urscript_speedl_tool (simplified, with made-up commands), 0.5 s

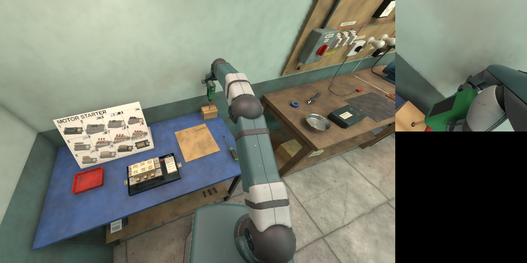R 82 563 799, 12 99 5, -28 -1 96, 35, tips 11 21 124, 23 70 125, 6 72 125. Base. Camera 805, 0 78 63, 100 0 0

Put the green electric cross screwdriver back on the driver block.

speedl(in_tool([0.011, -0.002, 0.093, 0.00, 0.00, 0.00]), a=5)
rq_move(200)
set_thumb([0.000, 0.000, 0.000])
set_index([0.000, 0.000, 0.000])
set_middle([0.000, 0.000, 0.000])
set_base([0.000, 0.000, 0.000])
